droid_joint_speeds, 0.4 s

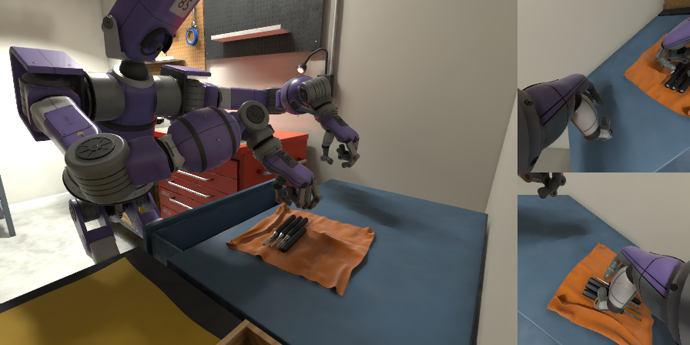R joints 98 7 -71 91 36 -85 66, 555 119 901, -2 10 -99, 98 18 0, 12, tips 18 27 106, 18 65 108, 7 43 68, -10 41 61. L joints 110 70 -72 106 71 -65 30, 559 306 963, 0 0 -100, -99 14 0, 15, tips 17 -25 106, 17 -68 108, 7 -44 75, -10 -40 66. Torso joints 373. Base. Camera 865 -380 1156, -62 73 -28, 76 65 1

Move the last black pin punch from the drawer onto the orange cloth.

[0.05, 0.01, -0.02, 0.01, 0.05, -0.01, 0.02, 0.87, 0.000, 0.000, 0.000, 0.000, 0.000, 0.000, 0.000, 0.002, 0.006, 0.000, 0.001, 0.006, 0.00, 0.00, 0.00, 0.00, 0.00, 0.00, 0.00, 0.83, 0.000, 0.000, 0.000, 0.000, 0.000, 0.000, 0.000, 0.000, 0.000, 0.000, 0.000, 0.000, 0.001, 0.000, 0.000, 0.000]
